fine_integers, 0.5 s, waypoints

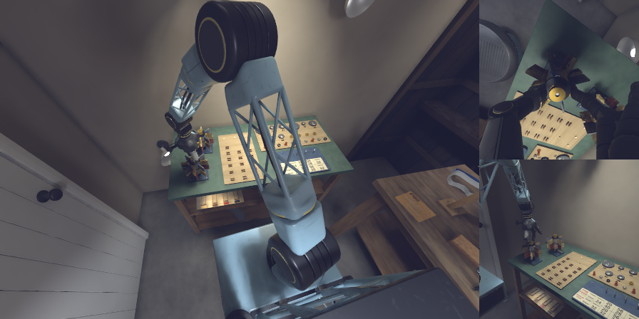R 645 277 178, 5 1 -100, 93 37 5, 44, tips 0 -35 176, 30 125 157, 0 33 178, -30 123 158. Camera 13 184 904, 60 -16 -79, -26 -96 0
64514,27696,17845,17402,25710,604,4418,0,-3492,17559,3034,12508,15653,0,3256,17810,-3034,12346,15818

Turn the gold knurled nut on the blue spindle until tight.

64345,27816,17866,3419,31168,872,4357,0,-3463,17559,3034,12418,15704,0,3264,17802,-3034,12598,15630
